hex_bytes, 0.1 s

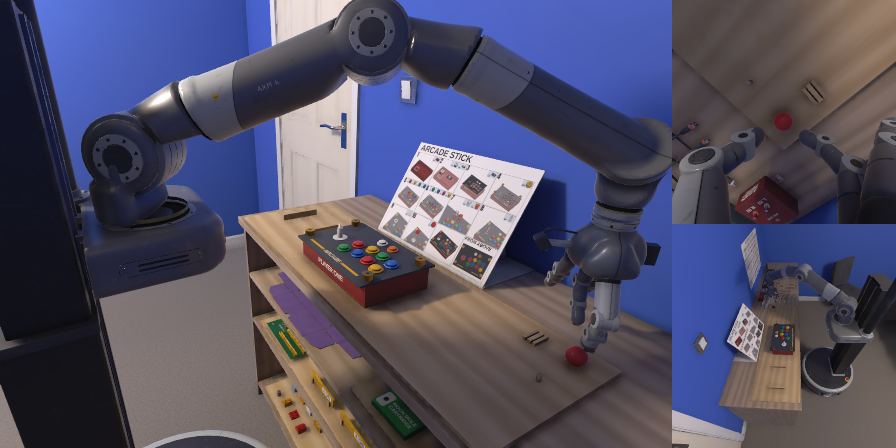R 410 387 550, -1 100 0, 29 0 96, 45, tips 0 -38 176, 30 122 159, 0 31 177, -30 120 161. Base. Camera 477, 0 36 93, 100 -1 0

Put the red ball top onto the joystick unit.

7F68047FC800800800AF4800800800800800800800800800800800800800800800
